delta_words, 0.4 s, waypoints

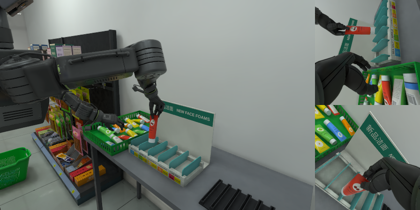R -12 304 821, -9 97 -22, 67 23 71, 3, tips 13 30 105, 20 45 106, 5 45 105, -9 35 47, -18 35 43. L -220 403 885, 25 82 52, -97 25 8, 44, tips 13 -11 105, 20 -67 106, 6 -68 105, -8 -34 55, -18 -33 50. Base. Camera 535, 0 28 96, 100 -1 0

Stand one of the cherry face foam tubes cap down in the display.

R right 120 up 8 near 110 tipaway 12 cw 1 tipright 6 close 3t502515495i498492497m500494497r500500500l500500500 L left 13 down 20 away 1 tipnear 20 ccw 20 tipright 1t500500500i500501500m500500500r500500500l500500500
